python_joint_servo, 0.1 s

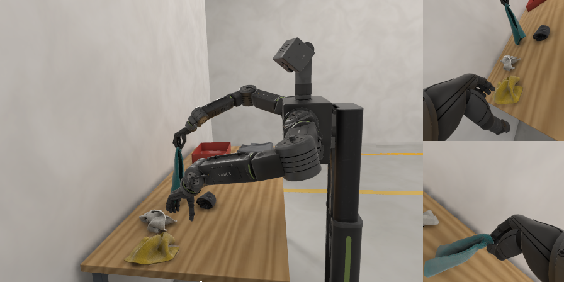R joints 110 44 -122 89 67 -43 61, 652 -237 293, 11 2 -99, 99 0 11, 1, tips 12 35 103, 17 49 105, 4 49 105, -10 43 102, -24 46 92. L joints 64 89 -79 112 96 -36 -18, 459 354 222, 7 -5 -100, -82 57 -8, 66, tips 12 0 104, 18 -78 105, 4 -79 105, -11 -79 102, -23 -80 90. Torso joints 812. Base. Camera 154 1256 676, 21 -95 -22, -98 -20 -6
right.servo_j([1.914, 0.776, -2.124, 1.561, 1.165, -0.752, 1.056])
right.gripper.move(0.001)
right.move_thumb(0.012, 0.035, 0.103)
right.move_index(0.017, 0.049, 0.105)
right.move_middle(0.004, 0.049, 0.105)
right.move_ring(-0.010, 0.043, 0.102)
right.move_little(-0.024, 0.046, 0.092)
left.servo_j([1.117, 1.554, -1.377, 1.963, 1.675, -0.622, -0.319])
left.gripper.move(0.066)
left.move_thumb(0.012, 0.000, 0.104)
left.move_index(0.018, -0.078, 0.105)
left.move_middle(0.004, -0.079, 0.105)
left.move_ring(-0.011, -0.079, 0.102)
left.move_little(-0.023, -0.080, 0.090)
torso.move(0.812)
base.move(0.000, 0.000, 0.000)

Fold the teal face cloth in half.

right.servo_j([2.002, 0.794, -2.101, 1.607, 1.200, -0.833, 1.021])
right.move_thumb(0.014, 0.045, 0.099)
right.move_index(0.017, 0.040, 0.102)
right.move_middle(0.004, 0.047, 0.104)
right.move_little(-0.023, 0.046, 0.092)
left.move_little(-0.023, -0.080, 0.089)
